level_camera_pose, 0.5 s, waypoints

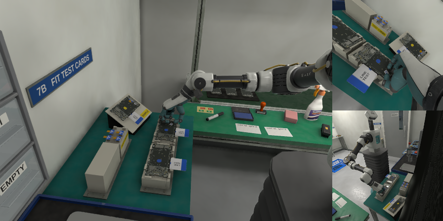R 43 541 797, -1 99 -14, -100 -1 -4, 7, tips 17 31 106, 18 63 108, 7 43 74, -10 40 66, -22 39 59. Base. Camera 594, 2 51 86, 100 -4 0
R511635449499599486400499496007t500500500i500500500m500500500r500500500l500500500 B500500500

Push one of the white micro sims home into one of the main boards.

R511636448491599489414498552007
